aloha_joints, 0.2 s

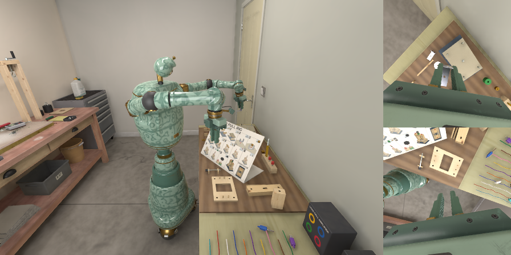R joints 118 26 -111 61 -103 111 -71, 586 -231 352, 0 0 -100, 91 -41 0, 17. L joints 97 81 -89 90 -141 110 -142, 435 579 257, 7 26 -96, 91 -42 -4, 21. Torso joints 383. Base. Camera 929 -913 765, -52 75 -41, 83 55 -5
[1.685, 1.407, -1.557, 1.574, -2.457, 1.927, -2.475, 0.19, 2.051, 0.461, -1.939, 1.061, -1.801, 1.932, -1.236, 0.15, 0.383, 0.000, 0.000, 0.000]

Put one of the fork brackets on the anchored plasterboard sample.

[1.652, 1.392, -1.556, 1.551, -2.416, 1.845, -2.499, 0.00, 2.050, 0.459, -1.940, 1.058, -1.801, 1.932, -1.238, 0.15, 0.383, 0.000, 0.000, 0.000]
